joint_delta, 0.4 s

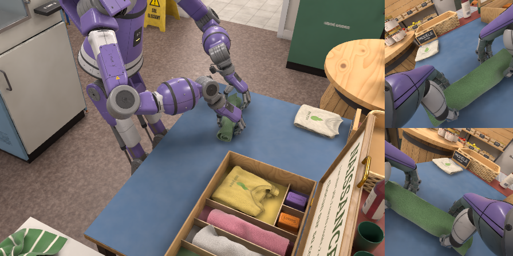R joints 55 34 -64 100 32 -61 47, 464 -53 827, -14 12 -98, 95 29 -10, 47, tips 15 19 124, 21 79 125, 4 83 125, -13 81 122. L joints 46 36 -60 110 15 -73 73, 433 82 824, -7 -17 -98, -99 -12 10, 51, tips 15 -15 124, 21 -81 125, 4 -82 125, -12 -83 122. Torso joints 491. Base. Camera 787 -1004 1699, -33 67 -66, 89 45 0

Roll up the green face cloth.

R546466498441586438460459t501523495i500483497m500487498r500490500 L538485519455612470452497t500498500i500503500m500502500r500504500 B500500500
